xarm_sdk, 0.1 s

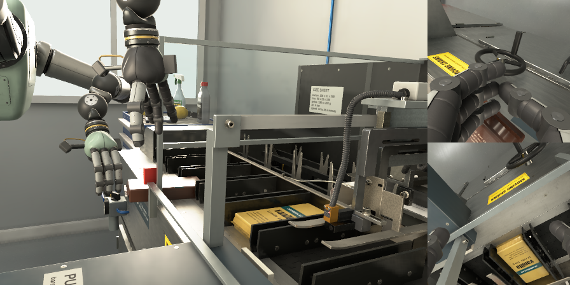R 348 -429 199, 8 -4 -100, 50 87 1, 105, tips 0 -62 145, 23 103 129, 0 61 146, -23 103 129. L 298 -205 26, 9 -60 -79, -12 78 -61, 0, tips 0 8 145, 23 -3 146, 0 -6 147, -23 -4 146. Camera 210 -1025 292, 40 90 -18, 91 -40 4
right.set_servo_cartesian([348.0, -428.6, 198.9, 179.7, 5.1, 150.1])
right.set_gripper_position(708)
right.move_thumb(0.0, -61.9, 145.1)
right.move_index(23.0, 102.6, 129.2)
right.move_middle(0.0, 60.8, 146.4)
right.move_ring(-23.0, 102.6, 129.2)
left.set_servo_cartesian([298.3, -204.7, 26.0, -142.5, -0.2, -171.6])
left.set_gripper_position(0)
left.move_thumb(0.0, 8.3, 144.8)
left.move_index(23.0, -2.8, 146.2)
left.move_middle(0.0, -6.0, 147.1)
left.move_ring(-23.0, -4.1, 145.8)

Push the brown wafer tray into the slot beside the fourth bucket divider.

right.set_servo_cartesian([348.1, -428.6, 198.8, 179.7, 5.0, 150.1])
right.set_gripper_position(710)
right.move_thumb(0.0, -62.1, 144.7)
right.move_index(23.0, 101.8, 129.7)
right.move_ring(-23.0, 101.8, 129.7)
left.set_servo_cartesian([312.2, -206.1, 25.8, -142.5, -0.2, -171.9])
left.move_thumb(0.0, 5.6, 143.6)
left.move_index(23.0, -2.6, 146.1)
left.move_middle(0.0, -2.1, 145.4)
left.move_ring(-23.0, -3.7, 145.7)
